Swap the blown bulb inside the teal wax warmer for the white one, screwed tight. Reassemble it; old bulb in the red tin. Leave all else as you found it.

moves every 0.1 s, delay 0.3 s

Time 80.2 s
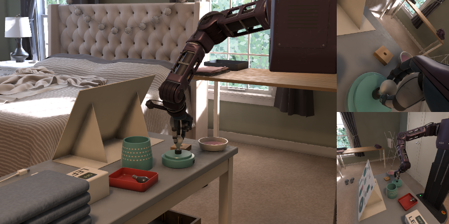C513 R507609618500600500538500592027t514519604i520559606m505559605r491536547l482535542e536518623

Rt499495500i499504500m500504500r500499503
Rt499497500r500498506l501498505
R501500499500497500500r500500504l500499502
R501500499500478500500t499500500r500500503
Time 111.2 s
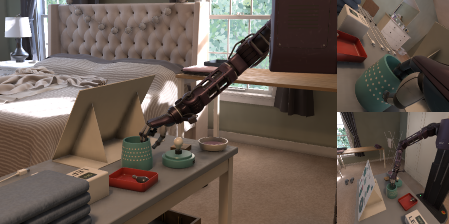C513 R484613614467594493408467479020t513525604i520557605m505557605r492534556l483533550e570538636

Rt500504500i500495500m500494500
Rt500504500i500495500m500494500
Rt500504500i500494500m500494500
Rt500504500i500494500m500494500
Rt500500499i500499500m500496500
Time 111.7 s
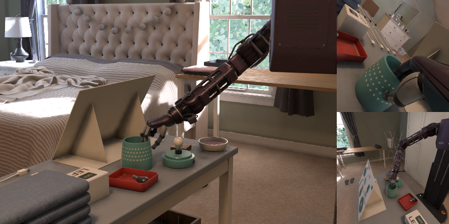C513 R484613614467594493408467479011t512527604i520551606m505551606r492534556l483533550e570539636

Rt501508497i499496498m500497498r500500499
Rt502516493i498492496m500494495r500500497l500500498
Rt503522491i498490495m499491494
Rt502520492i498491496
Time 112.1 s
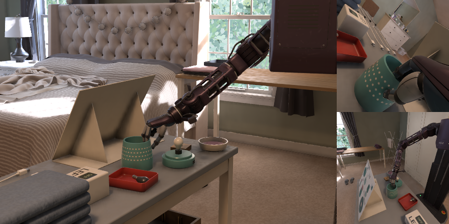C513 R484613614467594493408467479005t512529605i520548606m505546606r492534556l483533550e570538636

Ri499492497r500500498l501500498
Rr500500498
Rr500500498l501500498
hold
Rr500500498l500500498
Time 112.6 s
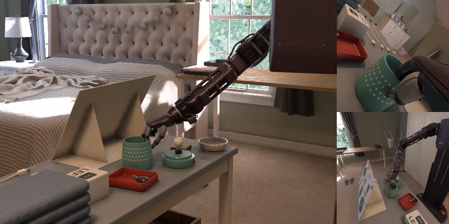C513 R484613614468594493408467479001t512532604i520546605m504546605r492533553l483533547e570538636

hold
R500498499
Rr500501498l500501499
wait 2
R500486498e497484507
R500473498t503518492m500490494r500501499l500501499e494471512
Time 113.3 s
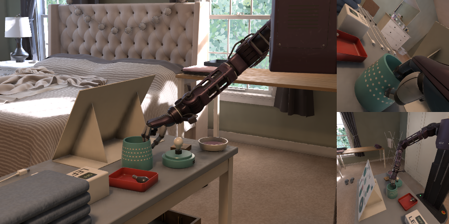C513 R484613614468594493408467479001t512532604i520546605m504546605r492533549l482533544e570538636

R500458498e494457516
R504449499e499452517
R519449501500503500500e512451518
R536456504500505500500r499501499e530458518
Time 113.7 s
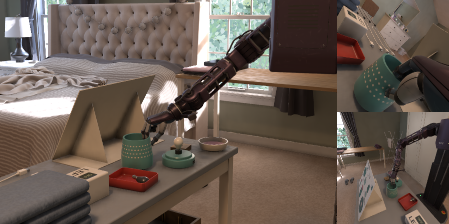C513 R484609614467594493408467479001t512532604i520546605m504546605r492534548l482534544e568533638

R550469505499507500500e544473515
R555479506499507500500e554486511
R555488505500507500500e557496506
R551492505500507500500e557499502
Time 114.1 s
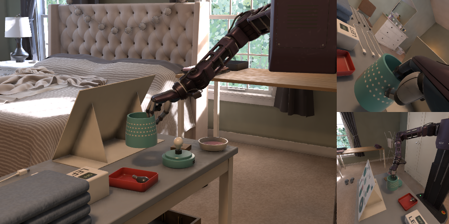C513 R490591615467594494407467483001t512532604i520546605m505546605r492535547l482535543e572514645

R541495504500506500500
R528496503500504500500
R515498501
hold
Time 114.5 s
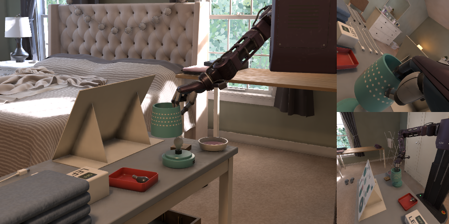C513 R511585617467594497406467492001t512532604i520546605m505546605r491536547l482535543e594511647

hold
hold
hold
hold
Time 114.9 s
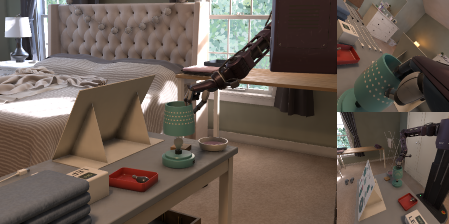C513 R519584618467595499406467496001t512532604i520546605m505546605r491536547l482535543e602510647

R500499499
hold
Rt504518493m499489494
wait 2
R502508500499500503500
R504519501499500504500
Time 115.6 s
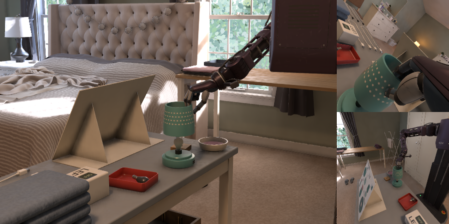C513 R519585618468595498406468496001t512532604i520546605m504546605r491536547l482535543e602510647

R505528501498500506500
R505531501498500507500
R506532499499500506500
R505528498500500505500
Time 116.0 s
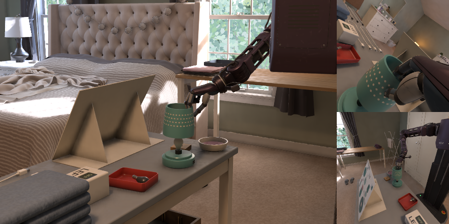C513 R520588619465594498406465496001t512532604i520546605m503545605r491536547l482535543e601512647

R503520498
R501514498
R497507498500500500500e491502500
R494502498500500498500t503519492i497491496e491500500
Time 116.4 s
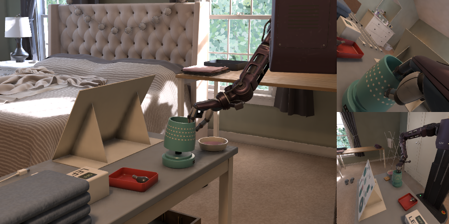C513 R521601619458591496409458497001t512531604i520546605m503545605r491536547l482535543e597520646

R493499499500500497500
R496499499501500496500
R498500499501500497500
R498500499501500497500i499492497
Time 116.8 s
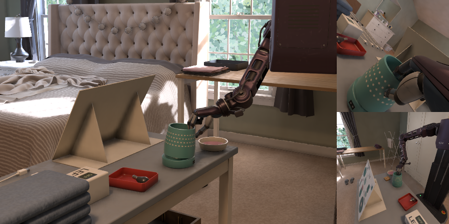C513 R521605619459591496409458497001t512531604i520546605m503545605r491536547l482535543e593522645

R498500499500500497500
R498500499500500497500
hold
hold
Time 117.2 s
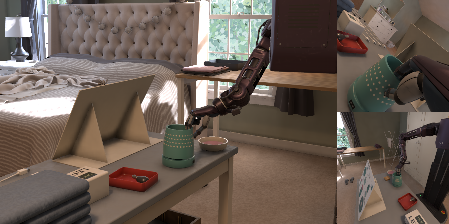C513 R519605619463593496407463496001t512532604i518546605m503545605r491536547l482535543e592522645

hold
R500501500501500499500t501510497i500496499m502495497
Rt500499500i500499500m500499500
Rt500498500i500502500m499502500
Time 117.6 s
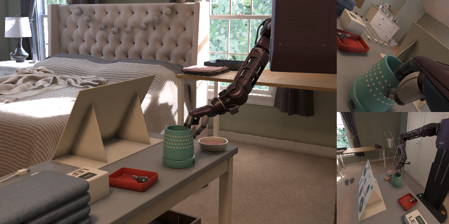C513 R519605618466594496406466496001t512532604i518546605m503545605r491536547l482535543e591521646

Rt500496500i500504500m499504500
Rt500494500i500507500m499507500r500500501l500500501
Rt500493500m501508499r500497503l501498502
Rt500496500i501504500m502506499r500499505l500498504
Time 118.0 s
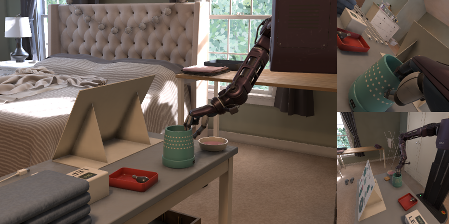C513 R519606619467594497406467496005t512530604i519548605m502547606r491536547l482535543e591521646

Rm502502500r500499503l500499503
R499494498t501499500i501502500m502501500r500500502l500500502
R499485499r500500502l500500501
R503479502500502501500m501501500l500500501
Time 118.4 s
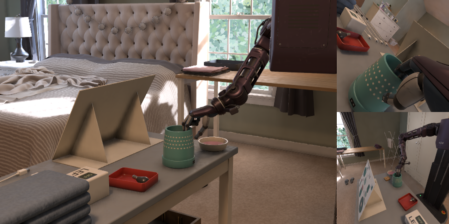C513 R519606619467594497406467496018t512524604i519554605m504555605r491534551l482533546e591521646

R509478506500504503500r500500502l500500501
R517486513501508505500r500500502l501500501
R525498521502512507500l501500501
R531507526503514508500r500500502l500500501
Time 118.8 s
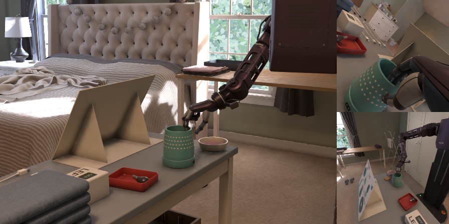C513 R520600619466594497406466498020t513523604i520556605m505556605r491534553l482533547e594518646

R534511529503515509500l500500501
R534512529503516510500l500500501
R534513529503516510500
R534514529503516510500
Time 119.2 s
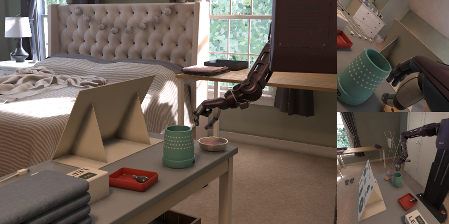C513 R530599628458590506410457511021t513523604i520556605m505556605r491534555l482533549e602517646

R533515529503516509500
R532518527503516509500e502521494
R529522525503514508500e503527491
R523523519503511506500e503528490
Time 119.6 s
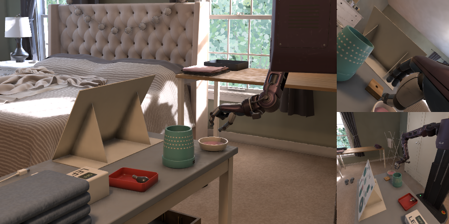C513 R544604641448583519421445528021t513523604i520556605m505556605r491534556l482533549e605520645

R513521511502507503500e501524491
R505516504501504501500e501517493
hold
R500502500
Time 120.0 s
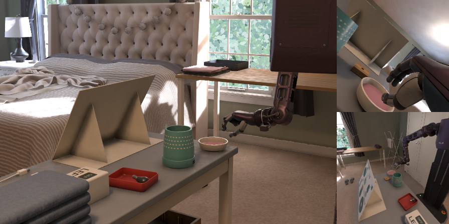C513 R554612650444577531433436538021t513523604i520556605m505556605r491534556l482533549e606529642

hold
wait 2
R498506500
R496513501e499513494
R494518502e500518491
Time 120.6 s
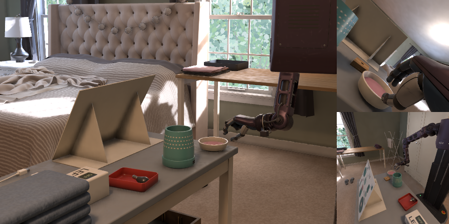C513 R555615651445577533434436539021t513523604i520556605m505556605r491534556l482533549e606533640

R495519502e501519490
R495517502t500507499i500496499m500496499r500500499e499517491
R496513501t500502500i500498500m500497500r501500500e499514492
R497507501t501510498i499495499m500495499r500500499
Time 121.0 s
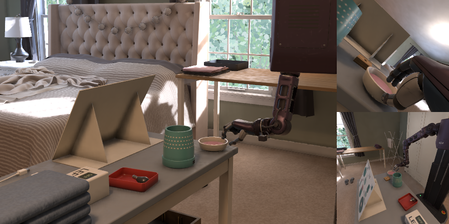C513 R553621652445577533434436539021t513523604i520556605m505556605r491534556l482533549e606537638

Rt500498501i500502501m500501501r500500501
Rt501508498i499496499m500496499r500500499
Rt499500502i501497501m500496501r500500501
Rt499501501
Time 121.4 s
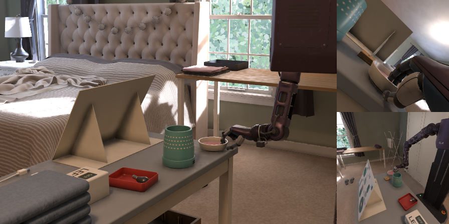C513 R552625652445577533434436539011t513529603i519552605m505552604r492534555l482533549e606543635

R500500499t499500502i501497501m500496501
Rt500504500i500494500m500495500
Rt500505500i500494500m500494500
Rm500498499
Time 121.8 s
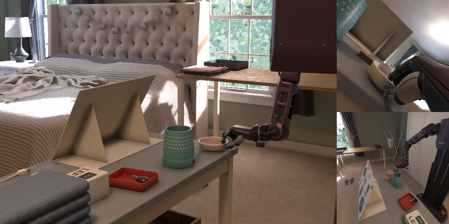C513 R552625652445577533434436539007t513530605i520550606m505549606r492534556l482533549e606543635

Rt501513495i498493497m499493496r500500498
Rt503525488i496487494m499489493l500500498
Rt505532481i495484491m498485490r500500497l501500498
Rt505530483
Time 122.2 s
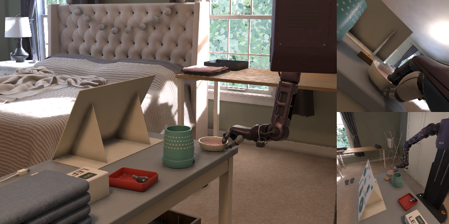C513 R552625652445577533434436539003t513532605i521547607m506547606r492534556l482533549e606543635

Rt504530483i495483492m497483490r500500498l501501498
Ri493486493r500500498
R499499499t505530483i493487494r500500498l500500498
hold
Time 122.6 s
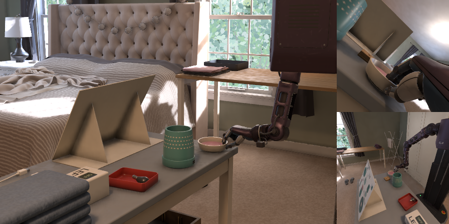C513 R553626652445577533434436539000t513535604i524543605m508547606r492534553l482533548e606543635

Rt509530484i500484493r500500498l500500498
hold
R499499500
Rr500501498l500501499
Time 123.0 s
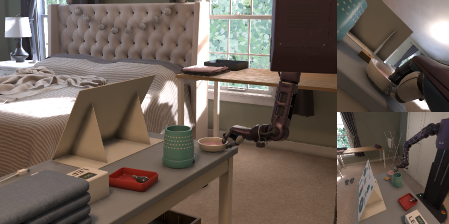C513 R552626652445577533434436539000t510535604i519545605m505547606r492534551l482533545e606543635

hold
hold
R500489499501500502500
R500477499502500503500m499482489r499501499l500501499e512487506
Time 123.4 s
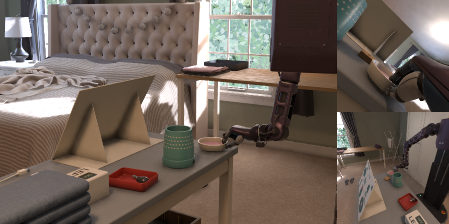C513 R552626652445577533434436539000t511535604i517545606m505546606r492534549l482534544e606543635

R500464499502500503500e518474510
R500454498e518464513
R497446497501499501500
R493445493500497501500
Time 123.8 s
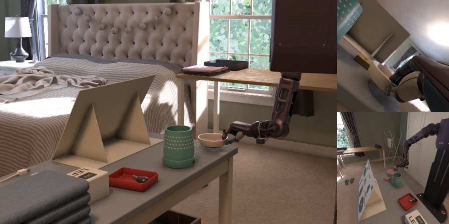C513 R552620652444575534435434538000t511535604i517546606m505546606r492535548l482535543e607540636

R484452483500492501500
R475463472500487501500
R467474464500483501500t506530483i499483492m499484491r500501499
R463483460500481501500
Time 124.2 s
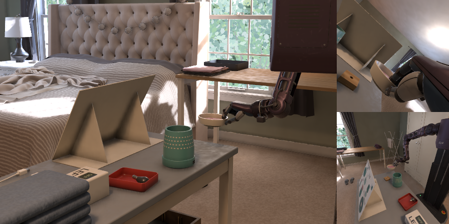C513 R551600651442575533435434537000t512534604i517546606m504545605r491535547l482536543e613524641

R462491458500480501500
R462496457500480500500t505530483i497484492m498483489
R464499459500482500500
R466499463500483501500
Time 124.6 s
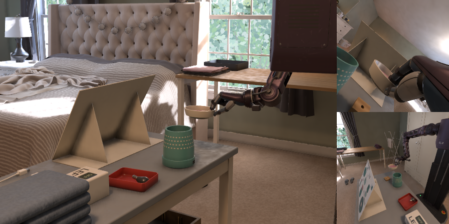C513 R538591637436575519428434521000t512534604i519545606m506545606r491536547l482536543e613517643

R474500471500487501500i495487494
R481500479500490500500
R490500488
hold
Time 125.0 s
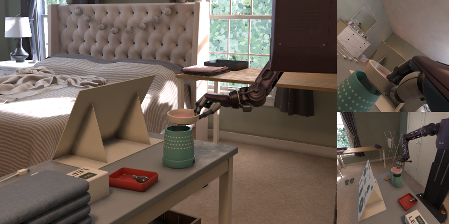C513 R524590622433574504426433504000t511534604i522544605m505546606r491536547l482536543e610523643

hold
hold
Rt508530483
R499499499500500501500
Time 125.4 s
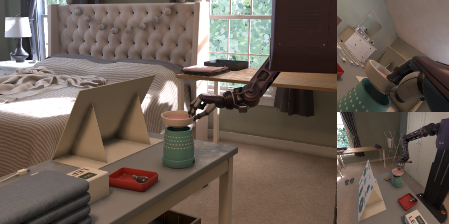C513 R520590618434575500425434499000t511534604i522544605m505546606r491536547l482536543e607526642

R500500498
R500500498
hold
hold
R500501501500500498500
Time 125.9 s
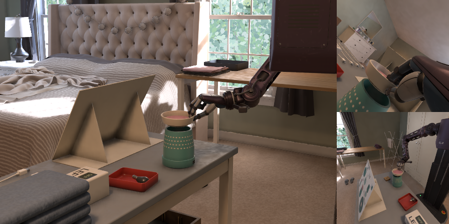C513 R520590618433574499426433499000t512534604i522544605m505546606r491536547l482536543e607526642

R501502503500500496500
R502504504500500495500t508530483i494486493m499481487
R502504504500500496500
R501506502
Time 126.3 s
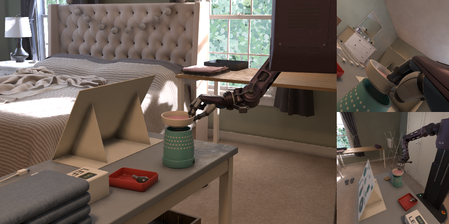C513 R520591618434575499425434499000t512534604i522544605m505546606r491536547l482536543e607526642

R500508501
R500509499
R501508499
hold
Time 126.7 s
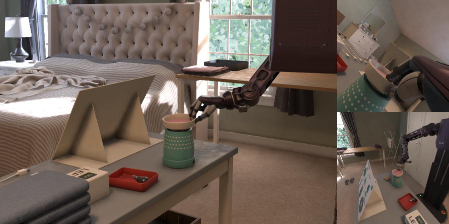C513 R521593620438579499421438499000t512534604i524543605m505546606r491536547l482536543e607525642

hold
R501500498t508531482i493486493
hold
hold
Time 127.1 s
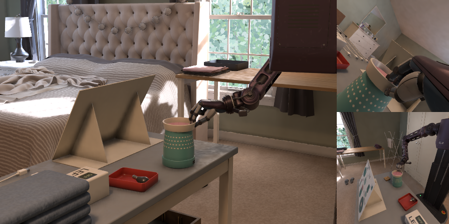C513 R521596620438579499421438499000t512534604i523543605m505546606r491536547l482536543e607528642

R500500499500500499500t505516493i499491496m500490494
Rt501499500i503498499m500499500
Rt501497500i503501500m500502500
Rt501496500i502503500m500504500
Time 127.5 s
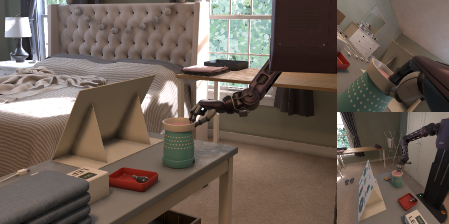C513 R521596619438579499421438499000t511534604i518545605m505546606r491536547l482536543e607528642

Rt501492500i501508500m499507499r500500501l500500501
Ri501509499m500507498r500498505l501498503
Ri499506499m500504499r500499504l501497504
Rt500498500i498502500m500501500r500498504l500499503
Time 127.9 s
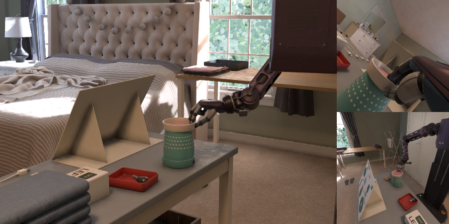C513 R521596620439579499421439499004t512531604i522547606m505549606r491536547l482536543e607527642

R501495500m500499501r500499504l500500502
R503486500r500499504l500500501
R507478500501500499500t500487500i499512500m500512500r500501503l500500501
R509474499501500497500t500483500i500516500m500516499r500500502l500500501
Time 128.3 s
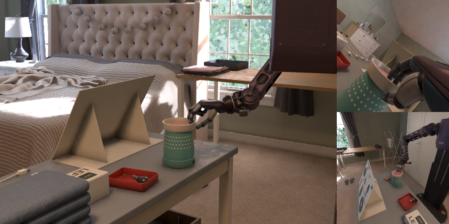C513 R521596619439579499421439499018t512525604i521555605m505555605r491534551l482533546e607527642

R512473499500500493500r500500501l500500501
R514474499500500489500i500507500m500507500l500500501
R515476499500500487500l500500501
R515478499500500486500
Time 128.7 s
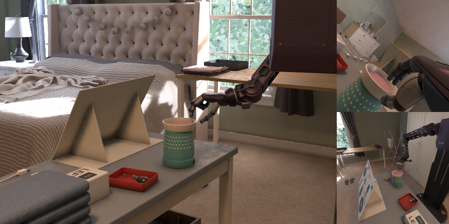C513 R524589620440580500420440499036t512516604i520564605m505564605r492534555l482534548e610520643

R513482499500499488500
R510486499501499491500l501500501
R506491499500500494500
R502495499500500497500
